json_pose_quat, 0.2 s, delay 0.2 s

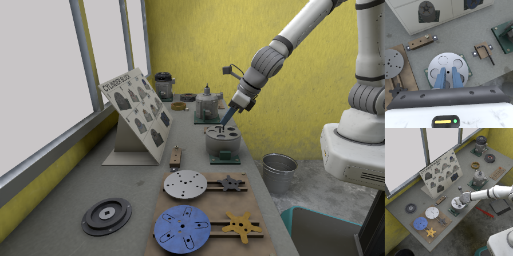R 512 303 118, 51 2 -86, 12 -99 5, 14. Base. Camera 321 922 369, 42 -81 -40, -89 -45 -1
{"arm": {"position": [0.512, 0.303, 0.118], "rotation": [0.009, 0.963, 0.066, 0.262], "gripper": 0.014}, "base": [0.000, 0.000, 0.000]}

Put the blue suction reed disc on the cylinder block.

{"arm": {"position": [0.492, 0.372, 0.124], "rotation": [0.109, 0.870, 0.395, 0.276], "gripper": 0.059}}
